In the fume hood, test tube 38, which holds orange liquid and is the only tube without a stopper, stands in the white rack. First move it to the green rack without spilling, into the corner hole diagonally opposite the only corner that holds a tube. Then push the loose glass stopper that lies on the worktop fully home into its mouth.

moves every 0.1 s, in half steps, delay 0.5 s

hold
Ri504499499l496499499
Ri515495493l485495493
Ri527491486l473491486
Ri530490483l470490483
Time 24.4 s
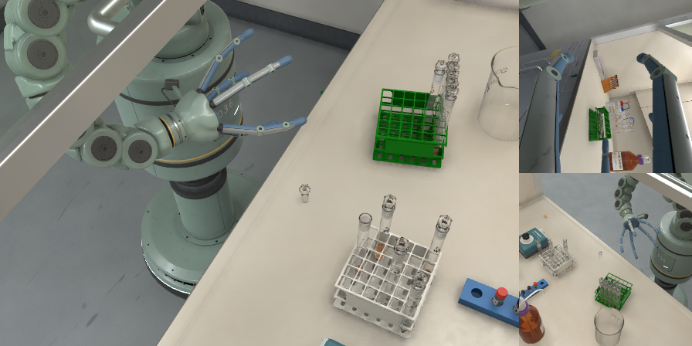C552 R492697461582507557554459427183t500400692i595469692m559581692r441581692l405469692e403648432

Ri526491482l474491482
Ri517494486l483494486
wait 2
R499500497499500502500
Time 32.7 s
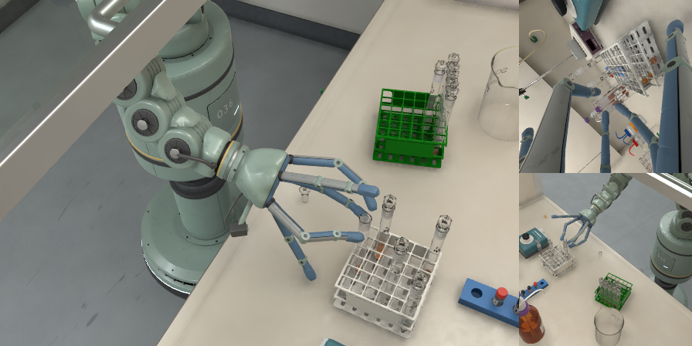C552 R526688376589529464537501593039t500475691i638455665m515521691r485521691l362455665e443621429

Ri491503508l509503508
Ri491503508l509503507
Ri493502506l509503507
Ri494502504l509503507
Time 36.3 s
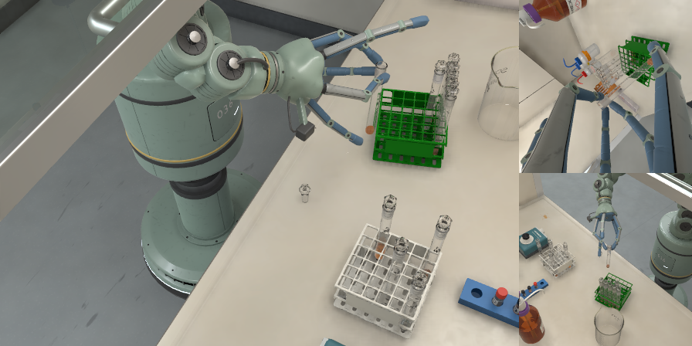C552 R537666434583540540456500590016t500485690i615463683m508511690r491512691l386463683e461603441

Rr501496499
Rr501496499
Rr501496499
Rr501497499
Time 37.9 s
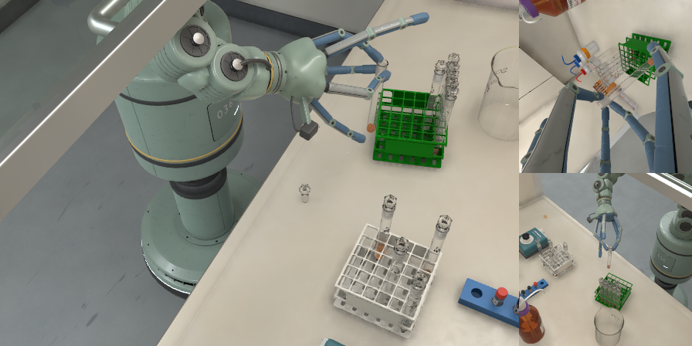C552 R537666434582539541456500590016t500485690i614463684m508511690r491512691l386463683e461603440

Rm499497499r500496499
Rm499497499r500496499
R502500501m499497499r500496499
R513504506503500497500m499497499r500496499
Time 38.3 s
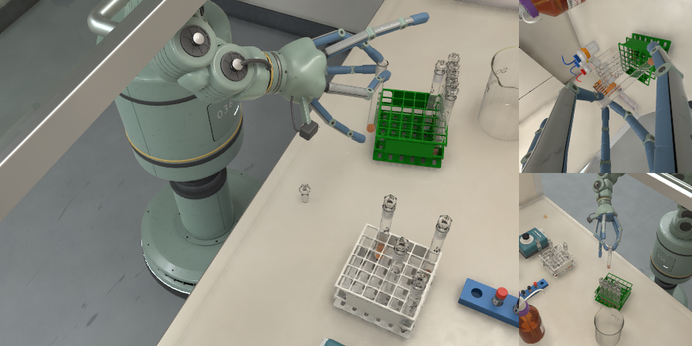C552 R537666434582539541456500590016t500485690i614463684m508511690r491512691l386463683e461603440

R521510511504500493500m499497499r500496499
R521516511504502493500m499497499r500496499
R514518509504502495500m499497499r500496499
R509518505m500497499r500496499
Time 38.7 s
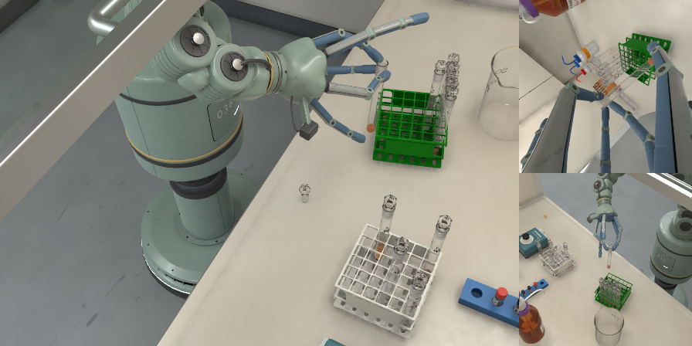C552 R537666434582539541456500590016t500485690i614463684m508511690r491512691l386463683e461603440

R504518499m500497499r500496499
R502520501m500497499r500496499
R500522500m500497499r500496499
R500526500m500497499r500496499
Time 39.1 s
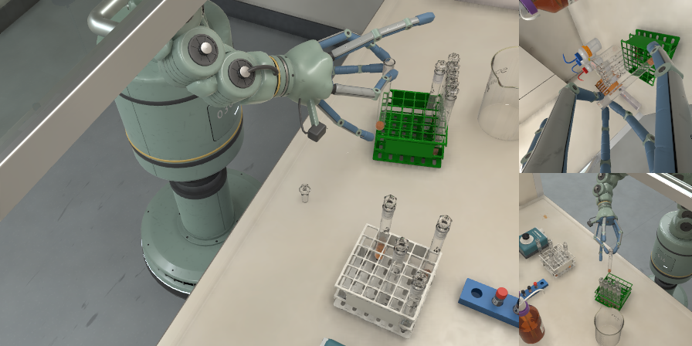C552 R541668436584534541456499590016t500485690i614463684m508511690r491512691l386463683e463607439

R500532500m500497499r500496499
R500538500m500497499r499496499
R500540500m500497499r499496499
R500540500m500497499r499496499
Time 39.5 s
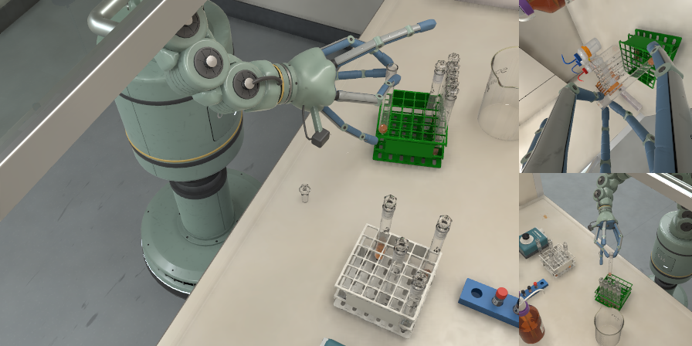C552 R542673437585534541456499590016t500485690i614463684m508511690r491512691l386463683e464609438

R499538502m500497499r499496499
R499530502m500497499r499496499
R500520500m500497499r499496499
R500510500m500497499r499496499
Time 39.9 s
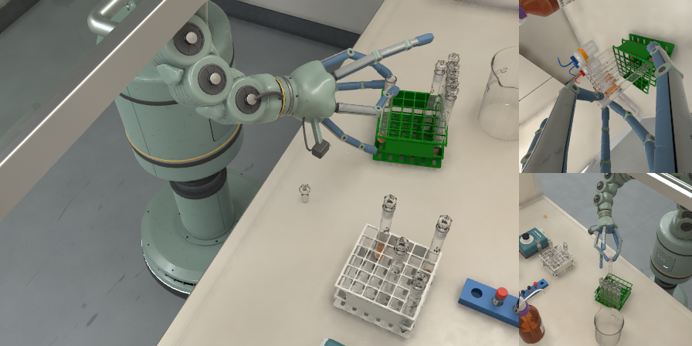C552 R542680437585534541456499590016t500485690i614463684m508511690r491512691l386463683e465614434

Rm500497499r499496499
Rm500497499r499496499
Rm500497499r499496499
Rm500497499r499496499
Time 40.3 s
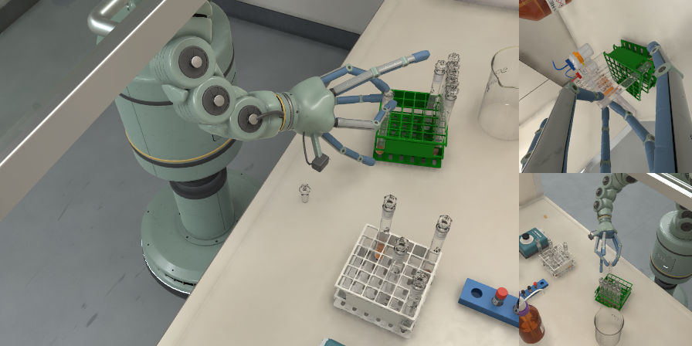C552 R542687437585533542456499590016t500485690i614463684m508511690r491512691l386463683e465619432

Rm500497500r499496500
Rt500502500m500499500r500498500
Rt500499500r500500499
Rm501501500r499501500
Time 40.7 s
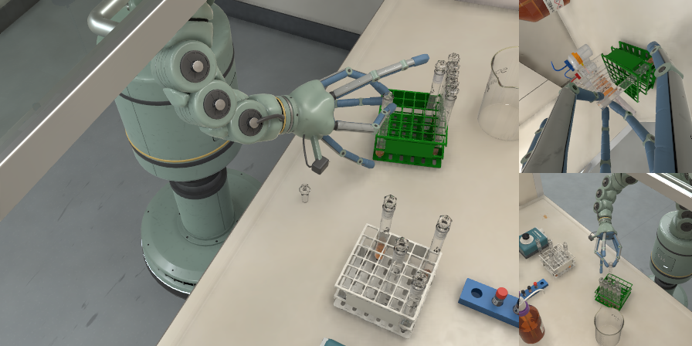C552 R542688437585534541456499590016t500485690i614463684m508511690r491512691l386463683e465619432

Rt500498500r499502500
Rt500498500m502502500r498502500
Rt500496500i502499499m502503500r498503500l498499499
Rt500496500i513496492m503504500r498503500l487496492
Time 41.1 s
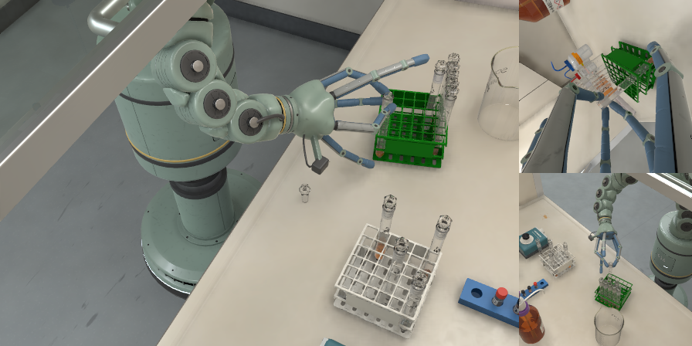C552 R542688437585534541456499590017t500485691i614463684m508511690r491512691l386463683e465619432

Ri517494488m503504501r498503501l482494488
Rt500498501i517494487l484495488
Ri511496490m502502501l489496491
R493498496t500493500i507498494m504506500r496505500l493498494
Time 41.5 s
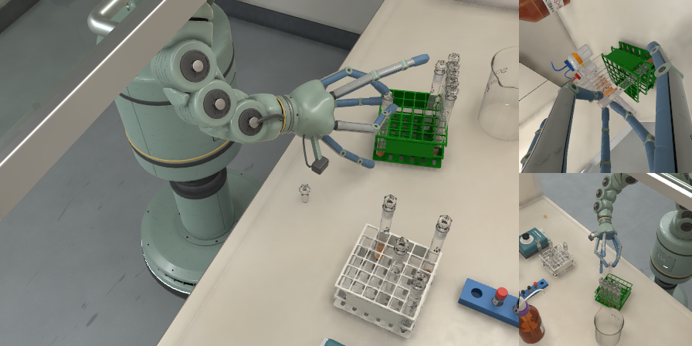C552 R542688437585534541456499590022t500482691i614463684m509513690r490514691l386463683e465619432

R482494490i504499496
R466486482504500501500t500495500l498499498
R451478477508502503500i501500499
R445470475511504504500
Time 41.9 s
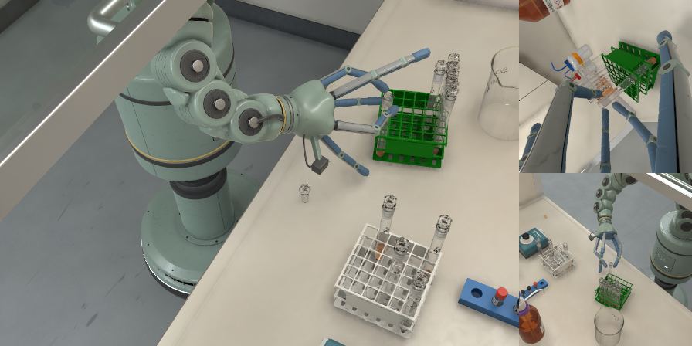C552 R542688437585534541456499590030t500478691i632457671m512517691r487517692l368457671e465619432

R448464474515504507500
R457468477515504507500
R469478485511504506500
R484488492506502502500
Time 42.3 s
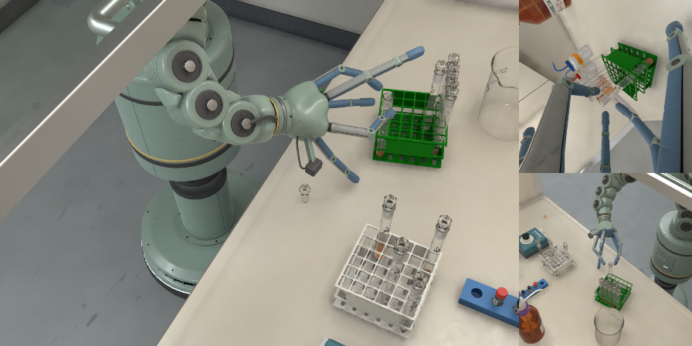C552 R537686434584534542457497590043t500472691i637455666m516522691r484522692l362455666e460617430

hold
hold
hold
Rt500499500m501501500r499501500
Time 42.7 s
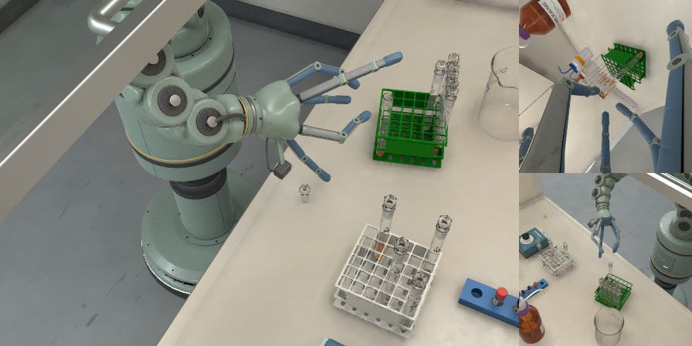C552 R526679429584534542460487591043t500472692i638455665m516522691r484522692l362455666e452614430

Rt500488503i494502506m508510503r492510503l507502506
Rt500465506i480507516m522530506r478530506l521507516
R500498500t500442502i466511522m534547502r466547502l534511522
Rt500446497i465512519m534546496r466546496l535511519
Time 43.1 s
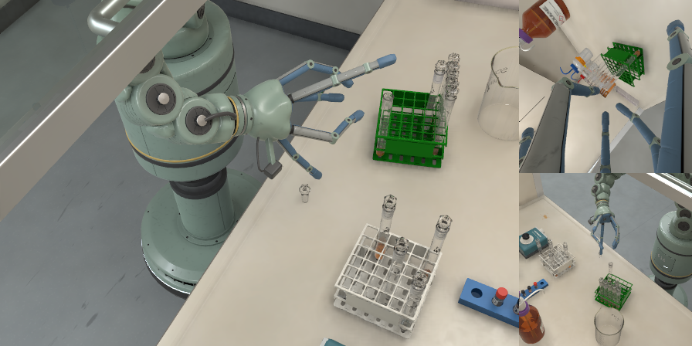C552 R525678428584534542461485591043t500472692i638455665m516522691r484522692l362455666e452614430

R500500500i477508511m522530494r478530494
Rt500483496
Rt500492498
hold
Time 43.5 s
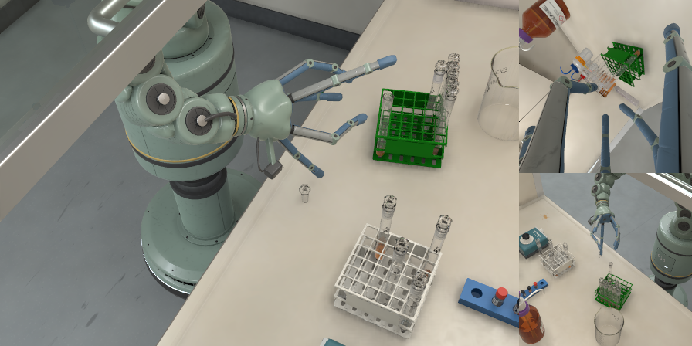C552 R525678428584534542461485591093t500447697i625459676m531542697r469542697l375459676e452614430

Rt500501500
R500500500502502501500t500509500i496501500m498497500r502497500l504501500
R498502499t500514500i491503500m495492500r505493500l510503500
R494504498504504501500i489503500m493490500r507491500l512504500
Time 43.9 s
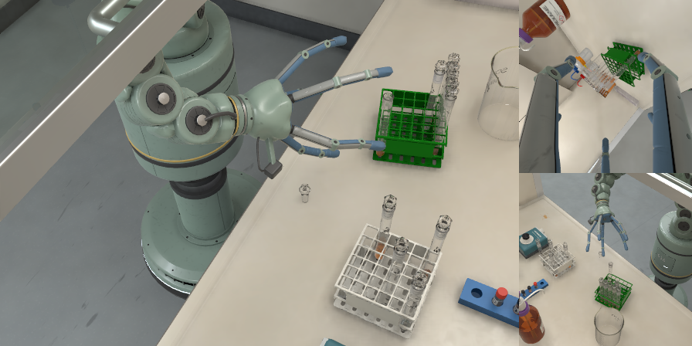C552 R525678428584534542461485591183t500400692i596469691m559581691r441581692l404469691e452614430

R493506496505506504500t500508500i490503500m493491500r506491500l512504500
R493506496505506504500t500506500i490503500m493491500r506491500l512504500
R491508497507506504500t500505500i490503500m493491500r506491500l512504500
R489510496509508505500t500505500i490503499m493491500r506492499l512504500
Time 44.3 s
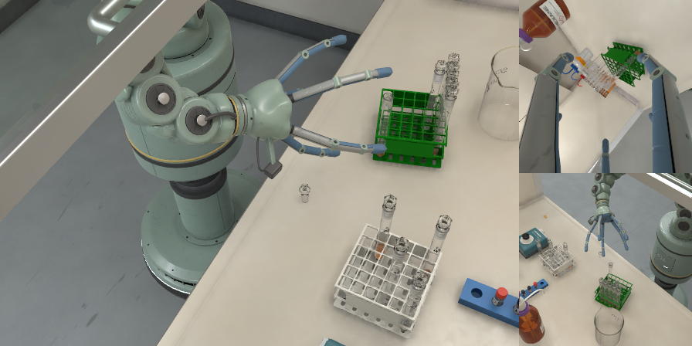C552 R525678428585534541461485591182t500404692i593470692m557579692r443579692l407470691e451614430

R489510496509510505500t500507500i490503500m493491500r506492500l512504500
R489510494509510505500t500508500i489503500m493490500r507491500l512504500
R487510494509510505500t500508500i488504500m493490500r507490500l512504500
R487510494509510505500t500508500i489504500m493490500r507491500l512504500
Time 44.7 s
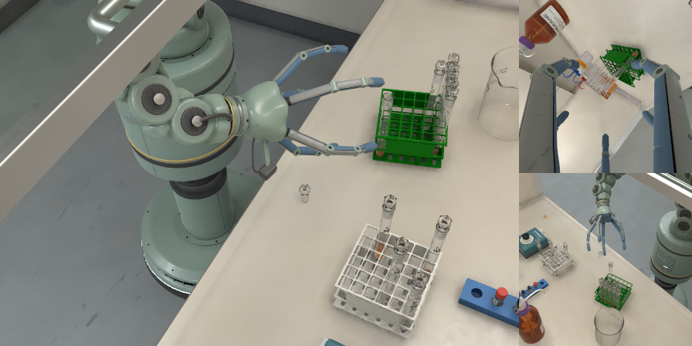C552 R524679427585534539465481592154t500416692i579474692m548566692r451567692l423475691e450614430

R487510494509510505500t500509500i489504500m493490500r507491500l512504500
R487512494509512505500t500509500i489504500m493490500r507490500l512504500
R485512493510512508500t500510500i489504500m493490500r507490500l511504500
R485512493510510508500t500510500i489504500m493490500r507490500l511504500
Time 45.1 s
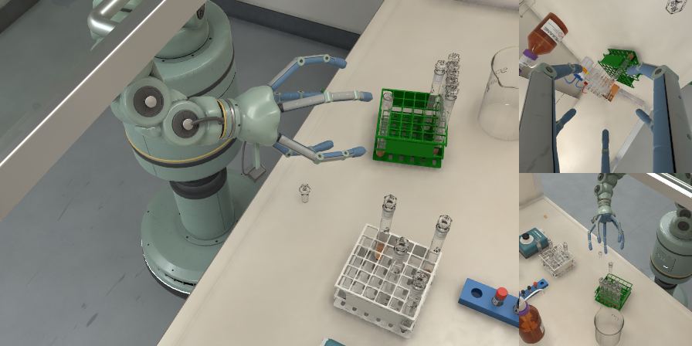C552 R521682426587535535473473593129t500425691i566479692m539554691r459556692l438480691e448614430

R487512494509510505500t500511500i489504500m493490500r507490500l511504500
R489512494509510505500t500511500i489504500m493490500r507490500l511504500
R487510494511510506500t500512500i488504500m493490500r507490500l511504500
R488510492510510508500t500512500i488504500m493490500r507490500l511504500
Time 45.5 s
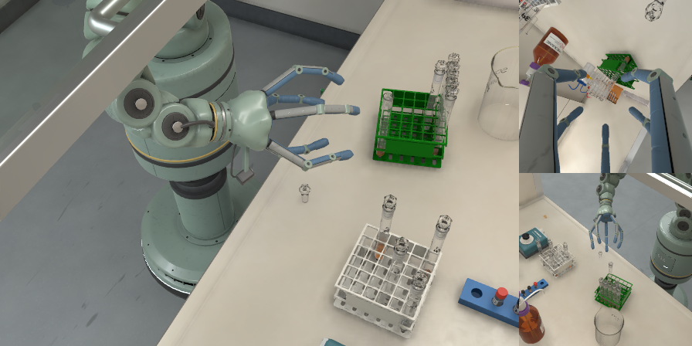C552 R519684424588536530482466592101t500436691i552483692m530542692r468544692l453485691e446614431

R487510494508512507500t500512500i488504500m494491500r507490500l504501500
R487510494509512505500t500512500i495502500m497496500r503496500l505501500
R487510494509510505500t500512500i495502500m498497500r503495500
R488510492509510505500t500512500i497501500
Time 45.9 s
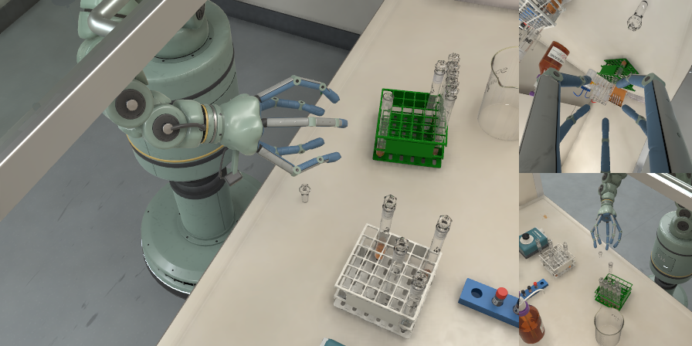C552 R516687423589537526491459591072t500450692i538488692m522530692r477532692l467489691e444615431

R487510494508510507500t500503499i492503498m496494498r505493498l506502498
R485510493510510508500t500501500i499500500m500499500r501499500l501500500
R487510494511510506500t500502500
R487512494509512505500
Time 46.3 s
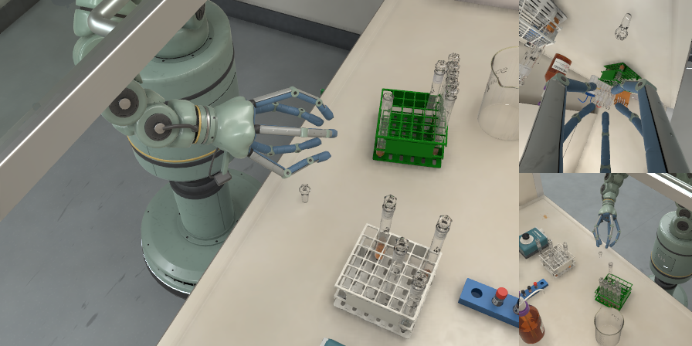C552 R513689421589539521500452588046t500466692i526492692m515521692r484522692l475492691e442615432

R487512494509512505500
R489510494509510505500l499500500
R488510492511510506500
R487510494510510508500
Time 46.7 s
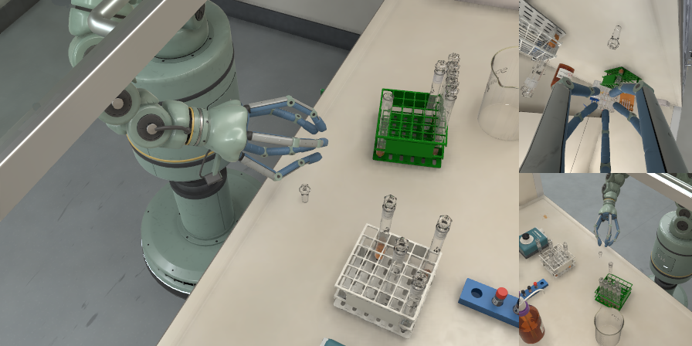C552 R510691419589542518509446584035t500472691i521493691m513517691r487518691l479493691e441614433

R487510494508512507500
R489510494509512505500
R488510492509510505500
R488510492509510505500
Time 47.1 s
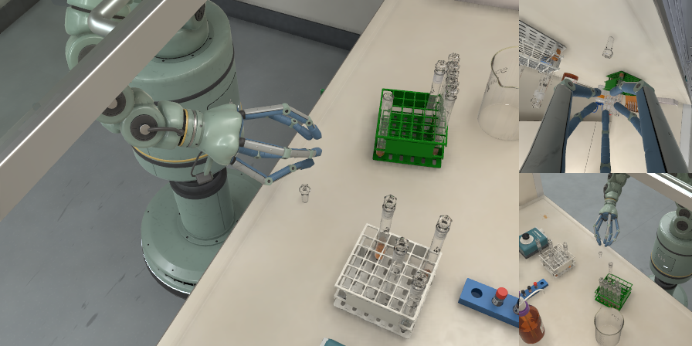C552 R508694417589544513518441579035t500476691i523493692m514519691r486519692l477493691e440615433

R487510494509510505500e491496503
R489510494509510505500e492496504
R491508495509508505500e497498503
R491508495507508504500
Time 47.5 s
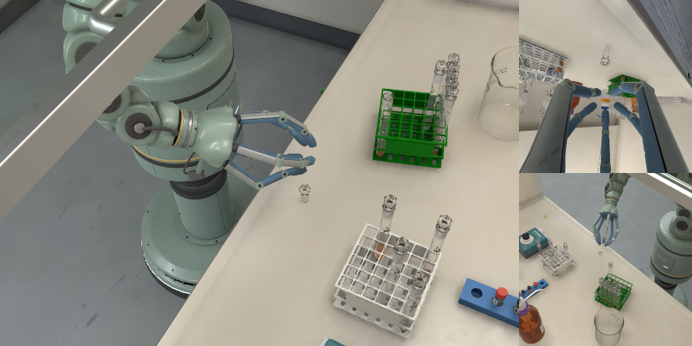C552 R505696416588547509527436573035t500476691i523493692m514519691r486519692l477493691e439614434

R491506495505508504500
R493506496505506504500
R497504497505504504500
R496504499
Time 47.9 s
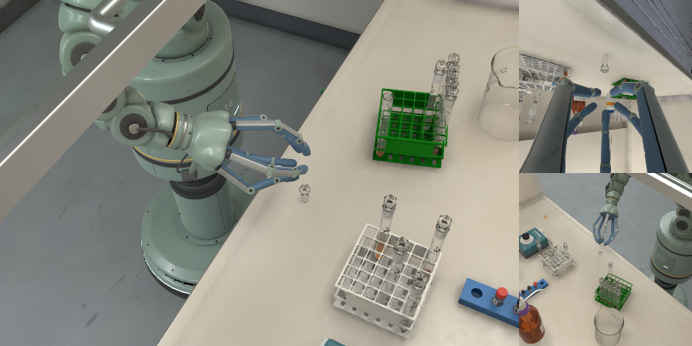C552 R502699414586550506534433566035t500476691i523493692m514519691r486519692l477493691e438614435

R498502499502502501500
hold
hold
R500502500
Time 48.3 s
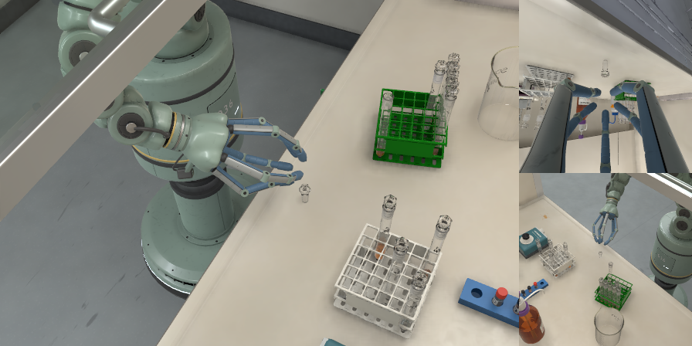C552 R501700413585552504539431561035t500476691i523493692m514519691r486519692l477493691e438614435

R504516501
R508530501
R513544500497500501500
R513550500
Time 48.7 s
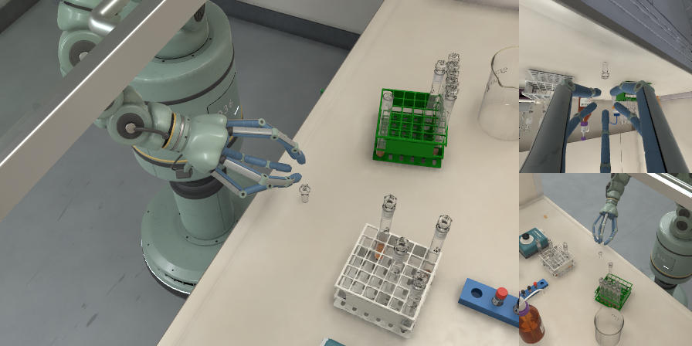C552 R500700413585553504540431560035t500476691i523493692m514519691r486519692l477493691e437614435

R511544504
R506536502
R504530501
R504524499
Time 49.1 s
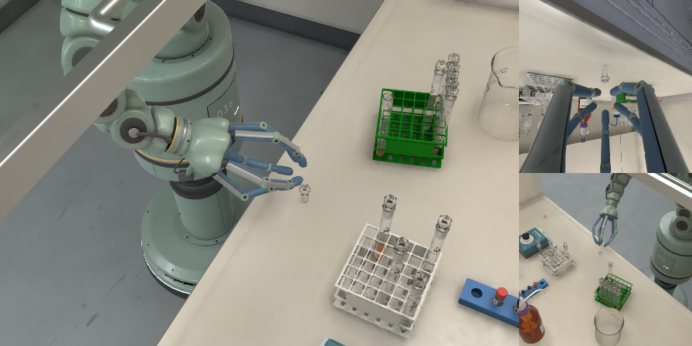C552 R501705413585553504540431560035t500476691i523493692m514519691r486519692l477493691e438618433

R504514501
hold
hold
R500500500
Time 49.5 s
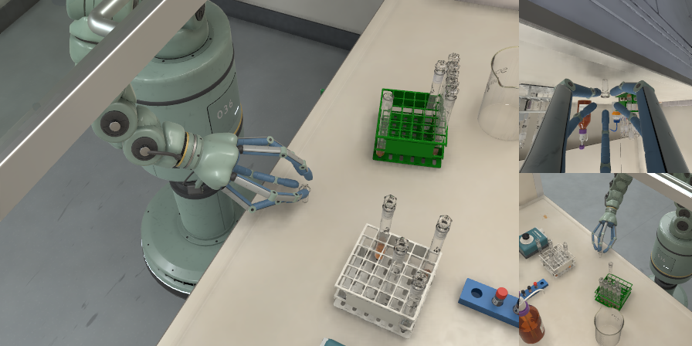C552 R503714413585553503540431561035t500476691i523493692m514519691r486519692l477493691e438624429

Rt500502500i498501500m498498500r502497500l502501500
Rt500508500i492502500m495493500r505493500l507502500
R501500498500502500500t500511500i490503500m494491500r506491500l511504500
Rt500504499i494502498m496495498r504495498l506502498
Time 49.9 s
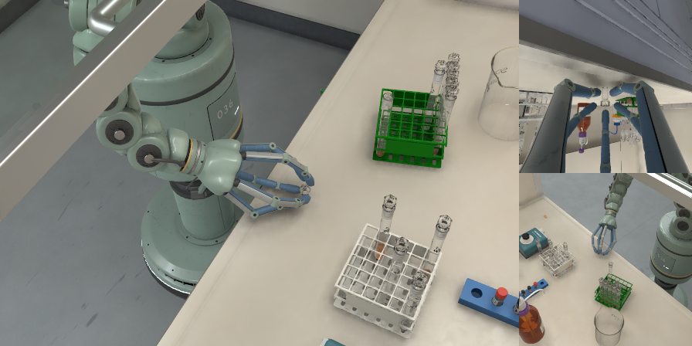C552 R504716413585553503541432561035t500476691i522493691m514519691r486519692l477493691e438625428

Rt500501500i499500500m499499500r501499500l501500500
Rt500501500i499500500m499498499r501498499l501500499
Rt500506499i494502499m495493498r505493498l508502498
Rt500509497i488504496m492489495r508488495l513504496
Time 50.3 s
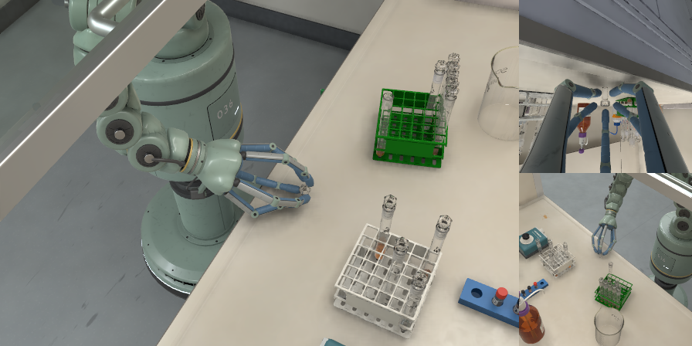C552 R504716413585553503541432561025t500481691i518494691m511515692r489515692l481494691e438625428

hold
R500498500l513504495
R500486500t500503499i495502498m495493497r505493497l509503497
R502470501
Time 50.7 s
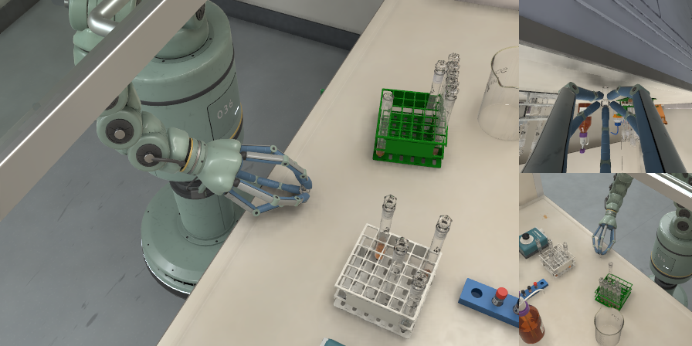C552 R504716413585553502541432560018t500485691i514496691m509512691r491512692l484495691e438625428

R507448504
R515432511501498498500t500503499
R532428523501496498500
R549428531501494498500t500504499i494502498m494492497r506492497l511504496
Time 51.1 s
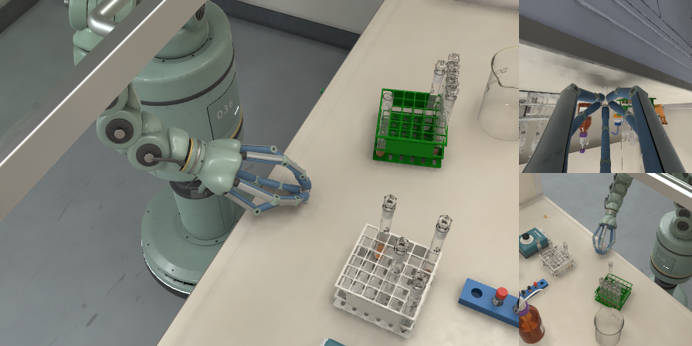C552 R504716413585553502541432560014t500488690i511496691m508511691r492511691l485495691e438624429

R559428537501494498500t500503499i495502498m495494497r505493497l509503496e544448551
R559428537501494496500m494493497l510504496
R559428539501494496500m494493497l509504497
R557428538501494498500m494493496l510504496
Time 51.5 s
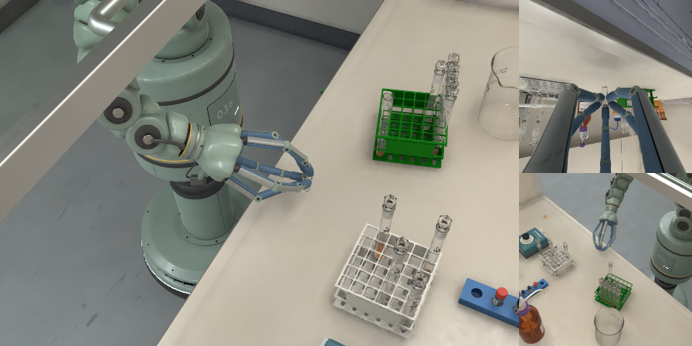C552 R506704415585553503541432560014t500488690i511496691m508511691r492511691l485495691e443614437

R556430540501494498500m494493497l509504497
R555432537501494496500m494493497
R552438534501494496500m494494497
R545444530m494493496l510504496
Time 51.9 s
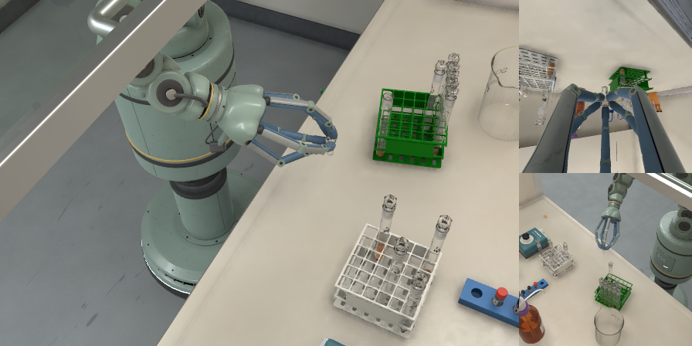C552 R519689423585552506538431562014t500488691i511496691m508511691r492511691l485495691e453603449

R534458524501496498500
R522472516
R511486506
R502496501499500497500
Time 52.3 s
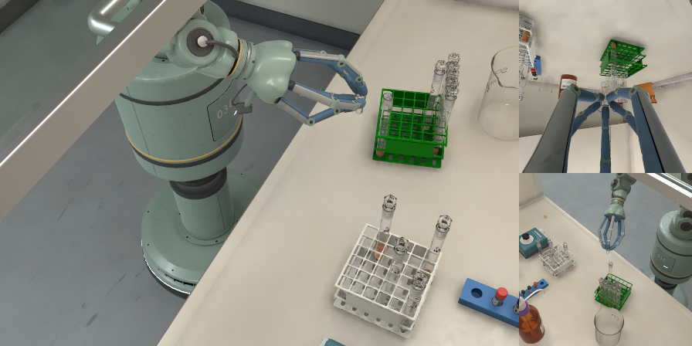C552 R531674431585551510535430563014t500488691i511496691m508511692r492511691l485495691e461595461

Rm494494497l510504496
R500500500
R502502501501498498500
R502514501501498490500i495502498m494494497l510504496
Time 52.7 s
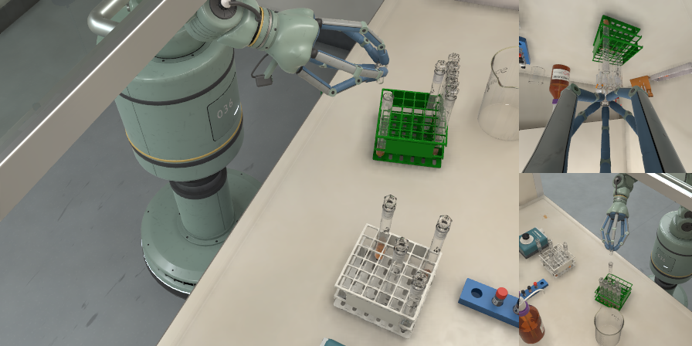C552 R537665436585551512533430563014t500488691i511496691m508511691r492511691l485495691e464593467

R502530501503500480500t500502499m494494497l510504496
R504542501505500472500m494494497l510504496e461548432
R506546502506500470500m494494497l510504496
R504542501503500473500m494494497r504493497l510504496
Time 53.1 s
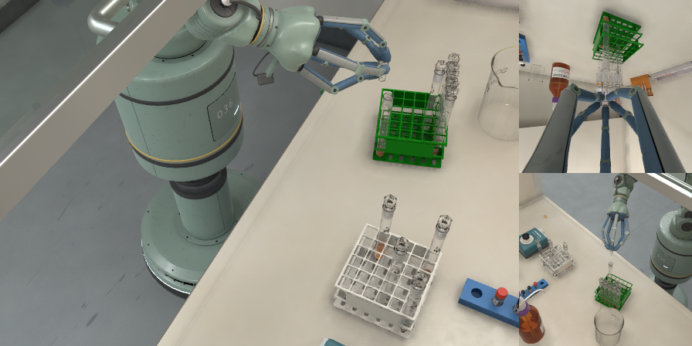C552 R537665436586550512532430564014t500488691i511496691m508511691r492511691l485495691e464593466

R504534501501502479500i496502498m494494497l510504496
R502520501502500488500m494494497l510504496
Rm494494497r504493497l510504496
R500500500500500500500m494494496r504493497l510504495
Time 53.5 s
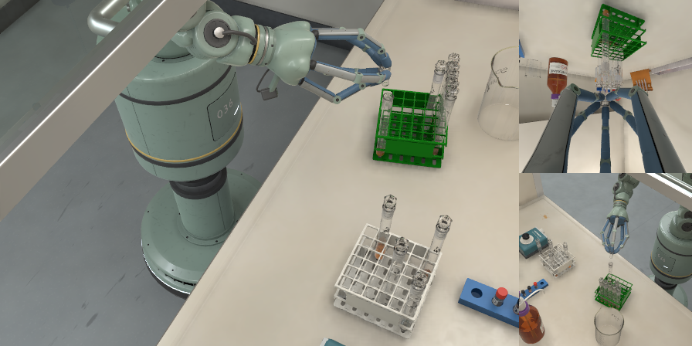C552 R538671436593535513520424562014t500488691i511496691m508511691r492511691l485495691e457603452

Rm494494496r504493497l510504495
Rm494494496r504493497l510504496
Rm494494497r504493497l510504496
R499502502500498500500m494494497r504493497l510504496
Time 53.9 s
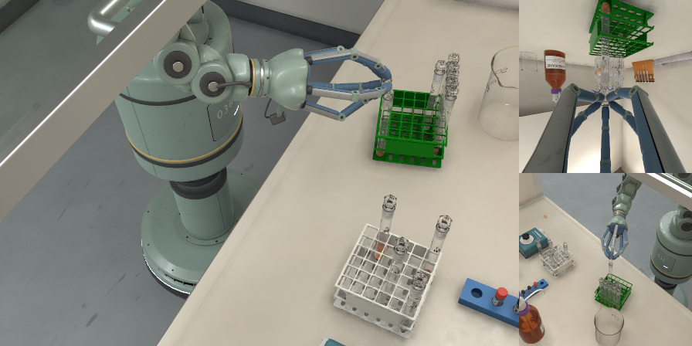C552 R539676436597522513510421561014t500488691i511496691m508511691r492511691l485495691e455611445

R499506502m494494497r504493497l510504496
Rm494494497r504493497l510504496
R498504499m494494497r504493497l510504496
Rm494494497r504493497l510504496
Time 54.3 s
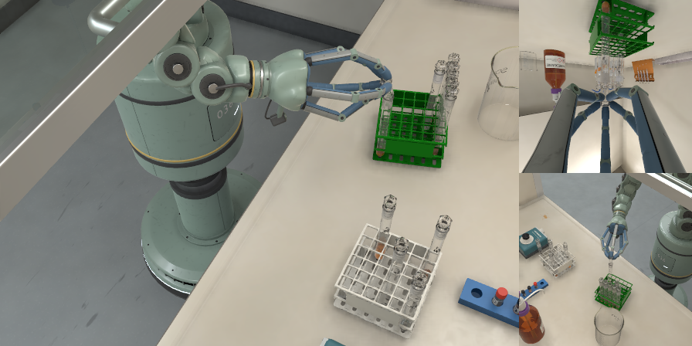C552 R539676436597523513510421561014t500488691i511496690m508511691r492511691l486495691e455611445

R496502501m494494497r504493497l510504496
R496502501m493494497r504493497l510504496
Rm493494497r504493497l510504496
R500502500499500504500m493494497r504493497l510505496
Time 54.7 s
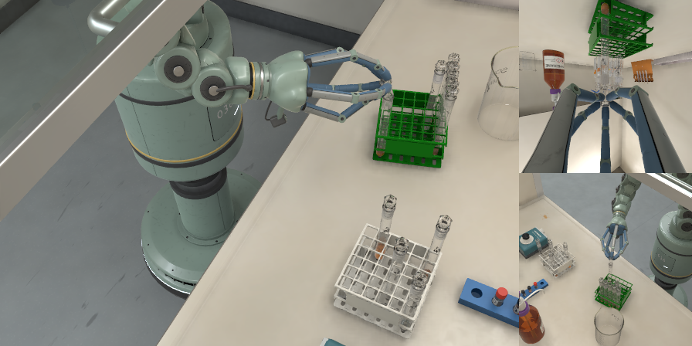C552 R539677437596522514510421561014t500488691i511496690m508511691r492511691l486495691e455611444

R502502501499500510500m493494497r505493497l510505496
R506500502499500516500m493494497l510505496
R510498501497500520500m493494497l510505496
R510498501497500522500m493493497l510505496
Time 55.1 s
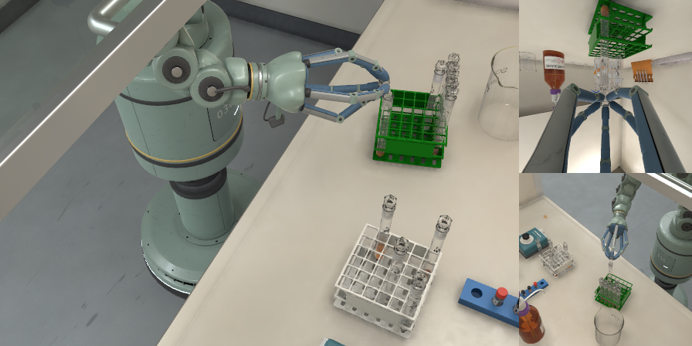C552 R538677437596522514510421561014t500488691i511496690m508511691r492511691l486495691e454612444

R510500501497500522500m493493497l510505496
R508504501497500520500m493493496l510505496
R506504502497500516500m493493496l510505496
R504504501497500509500m493493496l510505496
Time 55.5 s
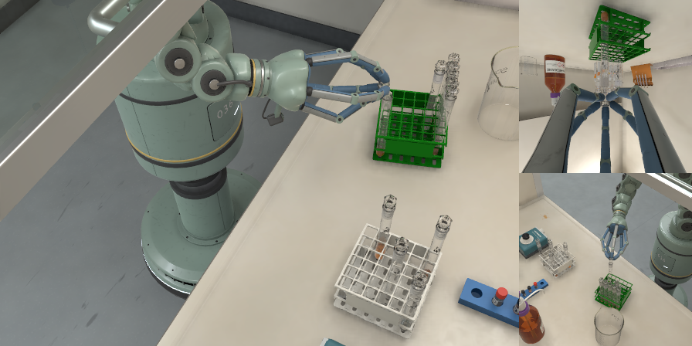C552 R539678437594531514516423562014t500488691i511496690m508511691r492511691l486495691e458606449

R502506501498500506500m493494496l510505496
R501506498m493494496l510505496
Ri496501499m493494496l510505496
Rm493493497l510505496
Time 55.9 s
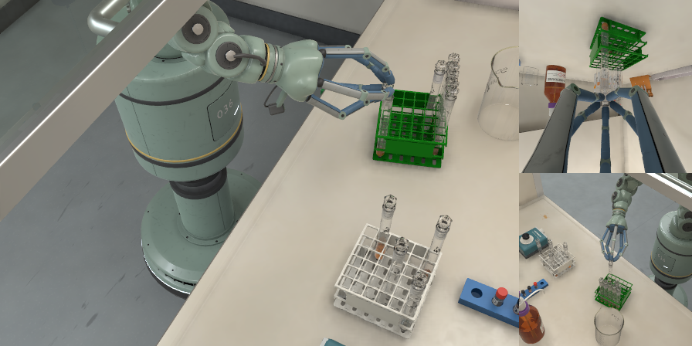C552 R541680437588545513528428563014t500488691i511496690m508511691r492511691l486495691e464601456

Rm493494497l510505496
Rm493494497l510505496
Rm493494496r504493497l510504496
Rt500501499i498501499m497497498r502497498l505502498
